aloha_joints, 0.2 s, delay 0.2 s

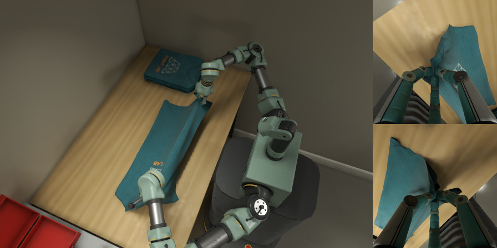R joints 117 58 -95 120 -116 115 24, 428 -280 182, 16 0 -99, -99 1 -16, 3, tips 0 -6 147, 8 6 146, -11 6 146. L joints 115 59 -94 115 -118 117 17, 448 303 182, 16 0 -99, 99 -1 16, 2, tips 0 7 146, 7 -7 146, -9 -5 143. Torso joints 266. Base. Camera 156 553 1297, 22 -50 -84, -93 -37 -3
[2.009, 1.036, -1.646, 2.011, -2.059, 2.034, 0.292, 0.02, 0.000, 0.007, 0.146, 0.007, -0.007, 0.146, -0.009, -0.005, 0.143, 2.035, 1.014, -1.654, 2.099, -2.018, 2.013, 0.427, 0.02, 0.000, -0.006, 0.147, 0.008, 0.006, 0.146, -0.011, 0.006, 0.146, 0.266, 0.000, 0.000, 0.000]

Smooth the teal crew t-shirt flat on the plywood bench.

[2.155, 1.016, -1.617, 1.968, -2.052, 2.135, 0.225, 0.22, 0.000, -0.021, 0.126, -0.026, 0.015, 0.115, 0.019, 0.011, 0.119, 2.181, 0.996, -1.620, 2.040, -1.998, 2.116, 0.346, 0.25, 0.000, 0.023, 0.125, -0.025, -0.014, 0.115, 0.023, -0.013, 0.116, 0.266, 0.000, 0.000, 0.000]
